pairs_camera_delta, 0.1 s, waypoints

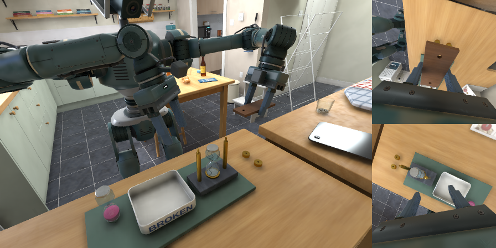R -26 15 440, 36 86 35, -39 48 -79, 70. L 216 -50 574, -23 92 32, 50 40 -77, 51. Base. Camera 437, -7 -87 -49

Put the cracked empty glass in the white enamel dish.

R: position x=+90 y=+9 z=+34 rotation rx=-2.5 ry=-12.8 rz=-10.3 grip=-10 | L: position x=+3 y=-1 z=+1 rotation rx=+0.4 ry=-0.1 rz=-0.2 grip=-5 | base forward=+0 left=+0 turn_left=+0.0
